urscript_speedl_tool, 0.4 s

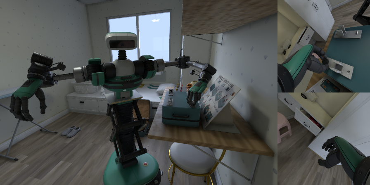R -406 219 464, 1 100 0, -17 0 -98, 42, tips 15 18 125, 21 75 125, 4 76 125, -12 76 122, -28 78 109. L 320 322 759, -1 100 0, 84 0 54, 22, tips 15 -28 125, 23 -66 125, 7 -66 125, -10 -40 66, -22 -39 59. Base. Camera 1336, -1 30 95, 100 4 0

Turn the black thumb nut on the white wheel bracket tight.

speedl(in_tool([0.000, 0.000, 0.000, 0.00, 0.00, 0.00]), a=5) # right
rq_move(143) # right
set_thumb([0.000, 0.000, 0.000]) # right
set_index([0.000, 0.000, 0.000]) # right
set_middle([0.000, 0.000, 0.000]) # right
set_ring([0.000, 0.000, 0.000]) # right
set_little([0.000, 0.000, 0.000]) # right
speedl(in_tool([0.002, -0.001, 0.000, -0.01, 0.01, -0.10]), a=5) # left
rq_move(243) # left
set_thumb([0.002, -0.022, -0.004]) # left
set_index([0.000, 0.013, 0.000]) # left
set_middle([-0.001, 0.011, -0.001]) # left
set_ring([0.000, 0.000, 0.000]) # left
set_little([0.000, 0.000, 0.000]) # left
set_base([0.000, 0.000, 0.000])
